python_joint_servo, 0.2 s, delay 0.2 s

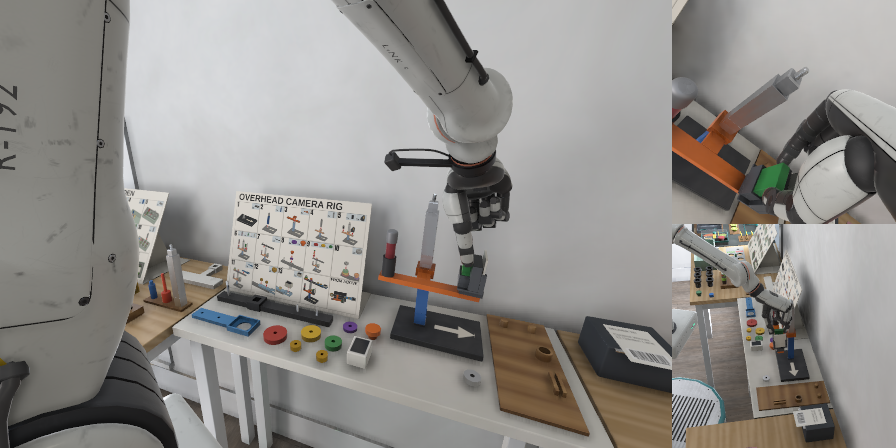R joints 9 5 111 9 29 -49, 653 -57 250, 8 -18 -98, 96 29 3, 16, tips 22 40 176, 22 91 178, 9 64 89, -14 61 79, -31 60 72. Torso joints 472. Camera 74 -211 481, 72 62 -31, 65 -76 1
arm.servo_j([0.151, 0.081, 1.943, 0.156, 0.514, -0.853])
arm.gripper.move(0.016)
arm.move_thumb(0.022, 0.040, 0.176)
arm.move_index(0.022, 0.091, 0.178)
arm.move_middle(0.009, 0.064, 0.089)
arm.move_ring(-0.014, 0.061, 0.079)
arm.move_little(-0.031, 0.060, 0.072)
torso.move(0.472)

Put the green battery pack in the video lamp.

arm.servo_j([0.176, 0.104, 1.940, 0.266, 0.527, -0.952])
arm.gripper.move(0.001)
arm.move_thumb(0.023, 0.054, 0.173)
arm.move_index(0.024, 0.077, 0.174)
arm.move_ring(-0.014, 0.062, 0.079)
